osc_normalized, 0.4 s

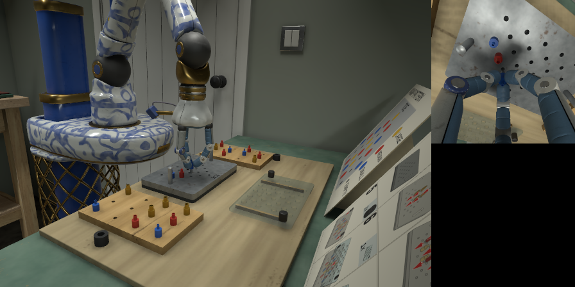R 422 -102 72, -1 0 -100, 1 100 0, 7, tips 0 -12 146, 9 5 146, -10 6 146. Base. Camera 764 -625 301, -45 85 -28, 88 48 3

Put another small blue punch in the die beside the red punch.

[-0.001, 0.000, -0.030, 0.000, 0.000, 0.000, 1.00, 0.000, 0.000, 0.000, 0.000, 0.000, 0.000, 0.000, 0.000, 0.000, 0.000, 0.000, 0.000]
